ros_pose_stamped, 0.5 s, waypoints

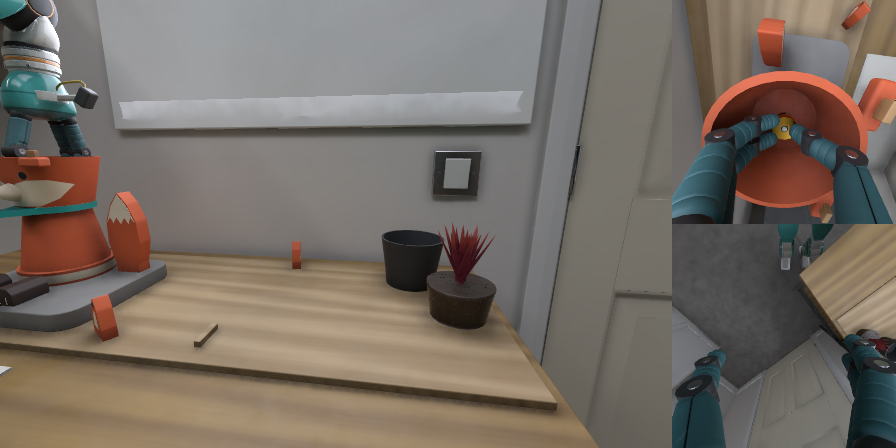R 419 -135 406, 0 0 -100, 0 100 0, 126, tips 0 -75 146, 12 74 147, -12 74 147. L 201 714 184, -1 0 -100, -76 -65 1, 11, tips 0 14 144, 12 -13 146, -12 -15 145. Base. Head 46 13. Camera 174 67 224, 68 70 -22, 72 -70 0
right_pose: {position: {x: 0.4191, y: -0.1349, z: 0.4063}, orientation: {x: 0.001, y: 1.000, z: 0.000, w: 0.001}}
right_gripper: {position: 0.1261}
right_thumb: {thumb_x: 0.0000, thumb_y: -0.0749, thumb_z: 0.1456}
right_index: {index_x: 0.0115, index_y: 0.0736, index_z: 0.1467}
right_middle: {middle_x: -0.0115, middle_y: 0.0736, middle_z: 0.1467}
left_pose: {position: {x: 0.2011, y: 0.7145, z: 0.1842}, orientation: {x: 0.909, y: -0.418, z: -0.007, w: 0.002}}
left_gripper: {position: 0.0108}
left_thumb: {thumb_x: 0.0000, thumb_y: 0.0143, thumb_z: 0.1437}
left_index: {index_x: 0.0115, index_y: -0.0127, index_z: 0.1456}
left_middle: {middle_x: -0.0115, middle_y: -0.0146, middle_z: 0.1454}
base: {forward: 0.0000, left: 0.0000, turn_left: 0.000}
head: {pan: 0.800, tilt: 0.226}

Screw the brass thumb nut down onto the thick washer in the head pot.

right_pose: {position: {x: 0.4182, y: -0.1349, z: 0.4070}, orientation: {x: 0.001, y: 1.000, z: 0.000, w: 0.001}}
left_pose: {position: {x: 0.1987, y: 0.7157, z: 0.1873}, orientation: {x: 0.907, y: -0.421, z: -0.007, w: 0.000}}
left_gripper: {position: 0.0232}
left_thumb: {thumb_x: 0.0000, thumb_y: 0.0205, thumb_z: 0.1450}
left_index: {index_x: 0.0115, index_y: -0.0196, index_z: 0.1468}
left_middle: {middle_x: -0.0115, middle_y: -0.0203, middle_z: 0.1461}
base: {forward: 0.0000, left: 0.0001, turn_left: 0.000}
head: {pan: 0.798, tilt: 0.226}
